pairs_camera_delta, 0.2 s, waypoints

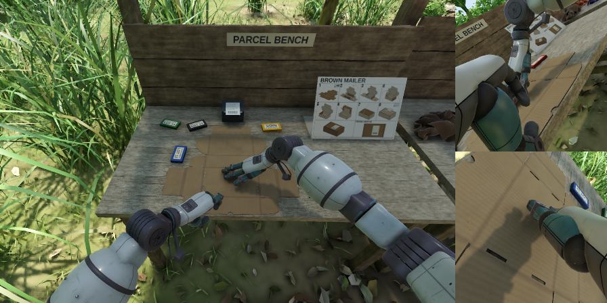R 115 114 956, 11 52 85, -99 -3 14, 35, tips 73 128 91, 37 177 120, 6 190 126. L -56 215 765, 27 42 87, -62 76 -17, 16, tips 24 -33 133, 26 -84 135, 8 -54 93. Base. Head 0 46. Camera 765, 0 -70 -72

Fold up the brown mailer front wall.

R: position x=+0 y=+9 z=+4 rotation rx=-0.1 ry=+0.4 rz=-0.1 grip=+1 thumb thumb_x=+0 thumb_y=+1 thumb_z=+0 index index_x=+1 index_y=+1 index_z=-3 middle middle_x=+0 middle_y=-1 middle_z=+1 | L: position x=+0 y=+0 z=+0 rotation rx=-0.3 ry=-0.2 rz=-0.4 grip=+1 thumb thumb_x=+0 thumb_y=+0 thumb_z=+0 index index_x=+0 index_y=+0 index_z=+0 middle middle_x=+0 middle_y=+0 middle_z=+0 | base forward=+0 left=+0 turn_left=+0.0 | head pan=-0.1 tilt=+0.0
